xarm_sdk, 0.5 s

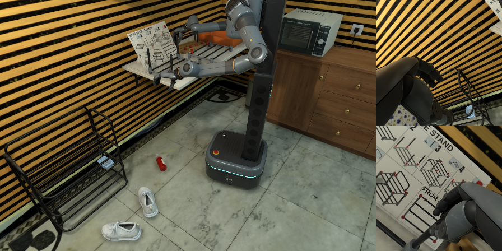R 631 -291 954, 23 -2 -97, 96 -14 23, 18, tips 17 30 124, 25 64 125, 6 65 124, -16 80 121. L 398 417 955, 40 -1 -92, -92 1 -40, 60, tips 17 -9 124, 27 -85 125, 6 -85 125, -16 -85 121. Base. Camera -220 1557 1642, 31 -74 -60, -93 -37 -2
right.set_servo_cartesian([630.5, -290.9, 953.7, 166.5, -1.0, 81.8])
right.set_gripper_position(158)
right.move_thumb(16.7, 30.1, 124.2)
right.move_index(25.0, 63.6, 124.9)
right.move_middle(5.6, 65.2, 124.2)
right.move_ring(-15.6, 80.4, 121.1)
left.set_servo_cartesian([397.9, 417.4, 954.9, -156.4, -0.6, -90.6])
left.set_gripper_position(528)
left.move_thumb(17.0, -8.6, 123.9)
left.move_index(27.0, -84.7, 125.1)
left.move_middle(5.6, -84.8, 124.9)
left.move_ring(-16.0, -85.4, 121.2)
base.move(0.0, 0.0, 0.0)

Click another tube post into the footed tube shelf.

right.set_servo_cartesian([629.8, -290.4, 914.7, 162.0, -0.4, 81.8])
right.set_gripper_position(535)
right.move_thumb(16.4, 8.1, 123.0)
right.move_index(27.4, 84.9, 124.3)
right.move_middle(5.6, 85.5, 124.3)
right.move_ring(-17.0, 98.8, 121.4)
left.set_servo_cartesian([398.0, 417.5, 954.7, -156.4, -0.6, -90.6])
left.set_gripper_position(531)
left.move_thumb(17.1, -8.4, 123.9)
left.move_index(27.1, -84.9, 125.1)
left.move_middle(5.6, -84.9, 125.0)
left.move_ring(-16.1, -85.5, 121.2)
